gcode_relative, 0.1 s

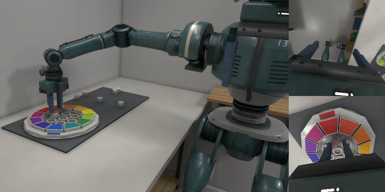R 308 -687 839, 1 0 -100, -99 -10 -1, 34. L 478 51 1126, 0 0 -100, 0 -100 0, 110. Base. Camera 874 62 1215, -82 -48 -32, -52 85 7

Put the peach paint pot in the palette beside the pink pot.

T1 G91 G1 X-23.5 Y-9.2 Z3.2 A0.0 B0.0 C0.0 S36.6
